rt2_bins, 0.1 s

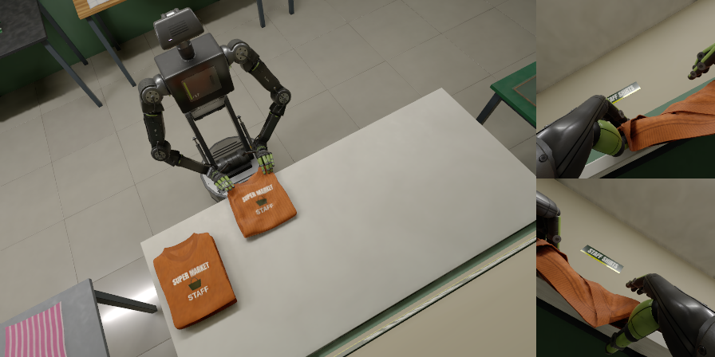R 464 -93 -1, 97 19 -13, 13 3 99, 96, tips 15 -12 123, 21 106 124, 4 107 125, -12 107 122, -28 103 103. L 464 93 17, 97 -20 -16, -16 0 -99, 3, tips 16 -32 124, 22 -50 126, 3 -51 126, -13 -47 122, -28 -88 110. Base. Camera 1238 -98 1479, -45 11 -89, 45 88 -12

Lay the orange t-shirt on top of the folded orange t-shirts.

0 128 128 128 128 128 128 1 128 129 128 128 126 128 128 126 128 128 126 128 128 126 129 128 128 128 128 128 128 255 128 128 128 128 128 128 128 128 128 128 128 128 128 128 128 128 128 128
